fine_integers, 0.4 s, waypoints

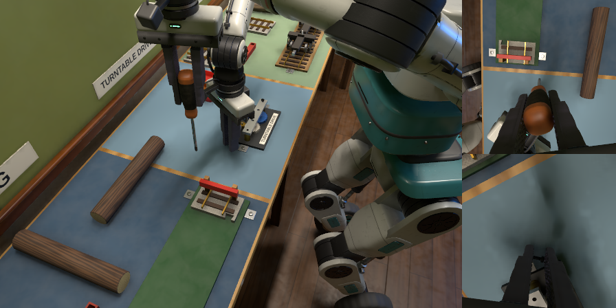R 445 18 827, 0 0 -100, 54 -84 0, 17. L 520 120 1055, 0 0 -100, 98 -18 0, 29. Base. Camera 450 640 1455, -1 -68 -73, -100 3 -2
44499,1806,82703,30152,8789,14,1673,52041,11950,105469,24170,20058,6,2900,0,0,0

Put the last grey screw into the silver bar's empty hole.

49304,-1087,83098,30608,7068,13,1124,52014,11904,105432,24170,20058,8,6,12,15,6
